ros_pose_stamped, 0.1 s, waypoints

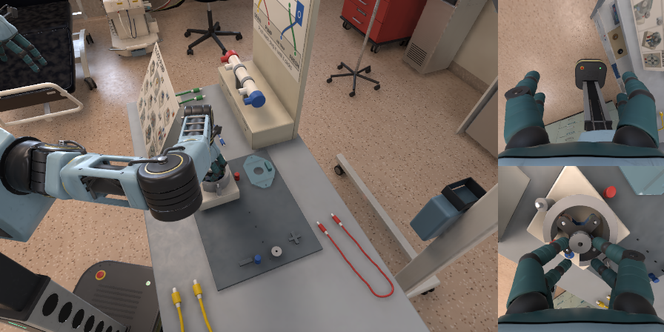R 311 -456 117, 0 0 -100, -28 -96 0, 31, tips 19 -24 131, 19 24 131, -19 23 131, -19 -23 131. L 446 138 356, 0 0 -100, 0 -100 0, 112, tips 19 66 131, 19 -66 131, -19 -66 131, -19 66 131. Base. Camera -233 -677 848, 62 10 -78, 16 -99 0
right_pose: {position: {x: 0.3110, y: -0.4563, z: 0.1168}, orientation: {x: -0.990, y: 0.140, z: 0.002, w: 0.000}}
right_gripper: {position: 0.0312}
right_thumb: {thumb_x: 0.0189, thumb_y: -0.0236, thumb_z: 0.1310}
right_index: {index_x: 0.0186, index_y: 0.0237, index_z: 0.1311}
right_middle: {middle_x: -0.0186, middle_y: 0.0233, middle_z: 0.1310}
right_ring: {ring_x: -0.0186, ring_y: -0.0228, ring_z: 0.1307}
left_pose: {position: {x: 0.4460, y: 0.1379, z: 0.3562}, orientation: {x: -1.000, y: 0.000, z: 0.001, w: 0.001}}
left_gripper: {position: 0.1117}
left_thumb: {thumb_x: 0.0186, thumb_y: 0.0661, thumb_z: 0.1310}
left_index: {index_x: 0.0186, index_y: -0.0661, index_z: 0.1310}
left_middle: {middle_x: -0.0186, middle_y: -0.0661, middle_z: 0.1310}
left_ring: {ring_x: -0.0186, ring_y: 0.0662, ring_z: 0.1310}
base: {forward: 0.0000, left: 0.0000, turn_left: 0.000}

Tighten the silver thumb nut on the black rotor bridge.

right_pose: {position: {x: 0.3119, y: -0.4685, z: 0.1170}, orientation: {x: -0.981, y: -0.195, z: 0.002, w: 0.000}}
right_gripper: {position: 0.0320}
right_thumb: {thumb_x: 0.0189, thumb_y: -0.0241, thumb_z: 0.1310}
right_index: {index_x: 0.0186, index_y: 0.0243, index_z: 0.1307}
right_middle: {middle_x: -0.0186, middle_y: 0.0236, middle_z: 0.1311}
right_ring: {ring_x: -0.0186, ring_y: -0.0231, ring_z: 0.1307}
left_pose: {position: {x: 0.4460, y: 0.1374, z: 0.3563}, orientation: {x: -1.000, y: 0.000, z: 0.000, w: 0.000}}
base: {forward: 0.0002, left: -0.0003, turn_left: 0.000}
